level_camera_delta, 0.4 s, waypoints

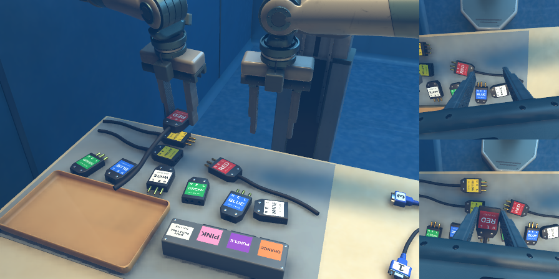R -64 453 745, 8 99 14, 88 0 -48, 50. L 131 443 674, 4 99 11, 97 0 -26, 64. Base. Camera 588, 0 57 82, 100 0 0

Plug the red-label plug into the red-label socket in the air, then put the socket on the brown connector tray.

R455497481499582500490 L451526513502422500500 B500500500
